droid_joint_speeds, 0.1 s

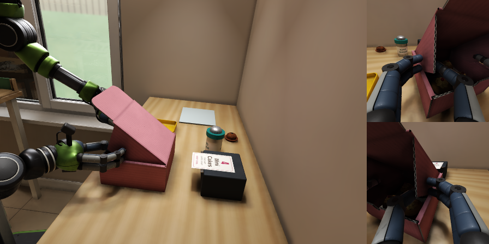R joints 9 -21 75 108 -61 -37, 446 -145 103, 99 13 -8, 13 -99 0, 0, tips 0 -11 145, 12 5 145, -12 5 144. L joints -2 -6 63 96 -74 -30, 484 23 103, 81 -58 -8, -59 -81 0, 20, tips 0 19 146, 12 -18 147, -12 -18 146. Torso joints 835. Base. Camera 511 -622 418, 17 89 -42, 98 -15 8

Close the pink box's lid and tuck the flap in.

[0.00, 0.00, 0.00, 0.00, 0.00, 0.00, 1.00, 0.000, 0.000, 0.000, 0.000, 0.000, 0.000, 0.000, 0.000, 0.000, 0.14, -0.32, 0.29, -0.07, -0.12, -0.02, 0.83, 0.000, 0.017, 0.000, 0.000, 0.000, 0.000, 0.000, -0.010, -0.002, 0.000, 0.000, 0.000, 0.00]
